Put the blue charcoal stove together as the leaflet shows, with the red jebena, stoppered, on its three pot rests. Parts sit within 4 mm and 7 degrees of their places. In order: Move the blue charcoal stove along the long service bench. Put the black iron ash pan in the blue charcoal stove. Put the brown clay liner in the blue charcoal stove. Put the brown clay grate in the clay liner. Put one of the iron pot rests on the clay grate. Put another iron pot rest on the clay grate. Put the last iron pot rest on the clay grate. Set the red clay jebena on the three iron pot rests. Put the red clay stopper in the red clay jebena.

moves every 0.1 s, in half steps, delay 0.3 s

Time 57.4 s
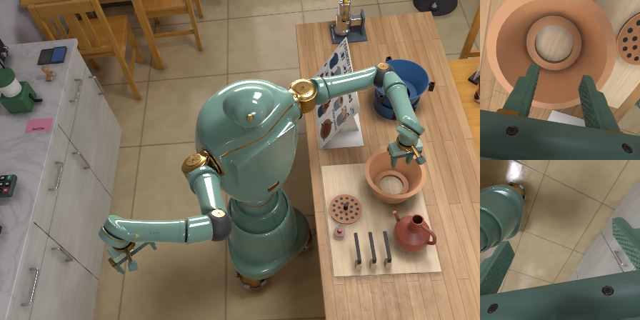C556 R379848390500600500423500436110e448815402 L605895495500600500402500481045e592848567

L501616524
L501624524
L500626523
L500624520
L501604514
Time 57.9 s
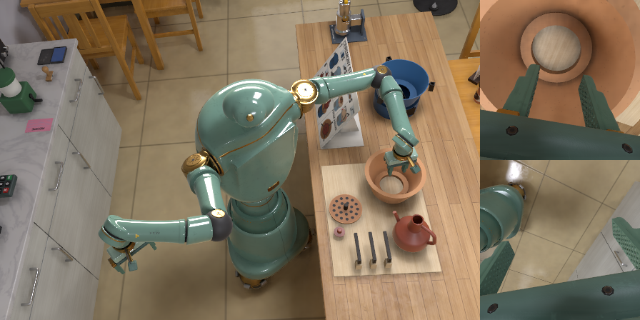C556 R379848390500600500423500436110e448815402 L605919500500600500402500481045e591854571

L501582507
L500558503
L500538500
L500518500
L500504500
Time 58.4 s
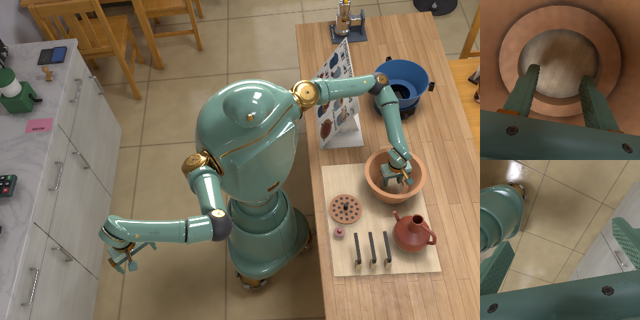C556 R379848390500600500423500436110e448815402 L605946504500600500402500480045e590863570

hold
hold
L500498500500500500540
L500496500500500500540
L500496500500500500540
L500496500500500500535
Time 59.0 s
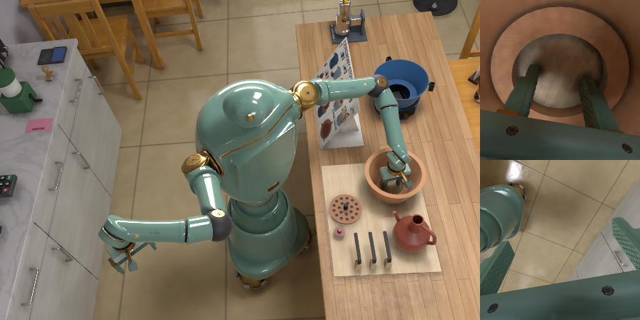C556 R379848390500600500423500436110e448815402 L605950504500600500402500480046e590865569

L500494500
L498488501
L498478501
L498466501
L499446498
L497434500
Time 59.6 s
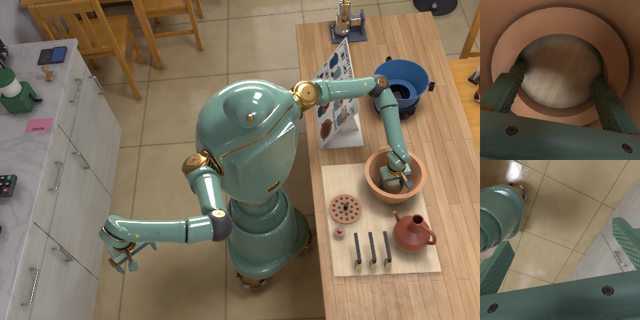C556 R380848390500600500423500436110e448815402 L605950504500600500402500481075e590865569

L499416506
L502402516
L505394532
L507396548
L511402565
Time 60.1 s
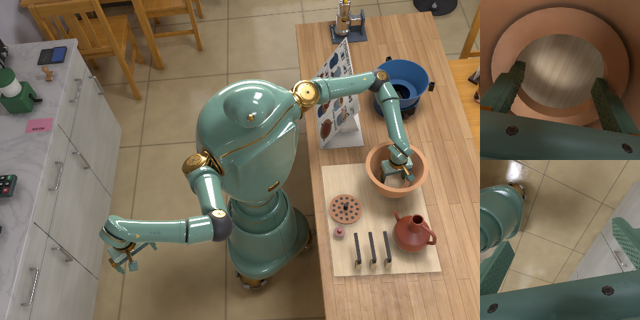C556 R380848390500600500423500436110e448815402 L606937505500600500402500481075e589861572

L512414577
L513428589
L516436595
L518446600500498500500
L519454605e444476564
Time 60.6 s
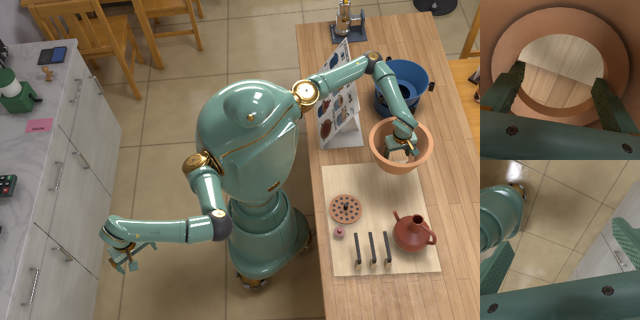C556 R380848390500600500423500436110e448815402 L609915520500600500402500482075e584850587

L519462605e445484556
L518468608
L518472608
L518474610
L521476611
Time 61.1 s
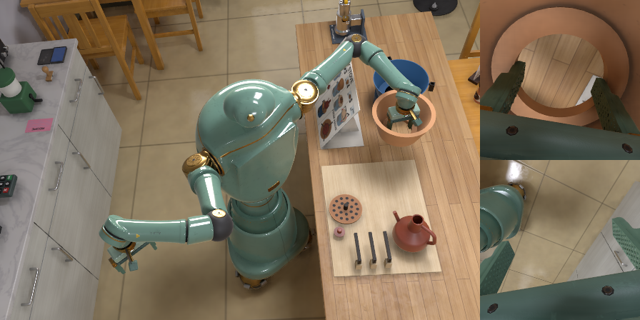C556 R380848390500600500423500436110e448815402 L614905547500600499402500482075e570843604

L519478609e461490525
L519480609
L518482610
L517486609
L518490608
